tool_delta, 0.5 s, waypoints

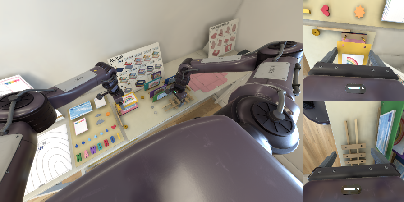R 172 621 397, 0 100 0, -50 0 87, 110. L -219 608 363, 0 100 0, -50 0 86, 99. Base. Head -31 58. Camera 700, 0 85 53, 100 0 0

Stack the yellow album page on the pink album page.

R500500500 L514501506500500500489 B500500500
